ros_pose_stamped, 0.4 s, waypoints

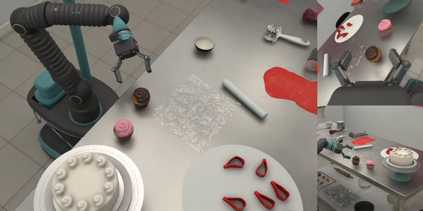R 435 -47 1006, 72 -58 -38, -70 -60 -40, 96. Camera 855 -585 1800, -30 50 -81, 83 55 4
pose: {position: {x: 0.4347, y: -0.0470, z: 1.0059}, orientation: {x: 0.702, y: -0.445, z: 0.552, w: 0.066}}
gripper: {position: 0.0960}

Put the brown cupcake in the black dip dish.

pose: {position: {x: 0.4574, y: -0.0523, z: 1.0049}, orientation: {x: 0.749, y: -0.207, z: 0.615, w: 0.136}}
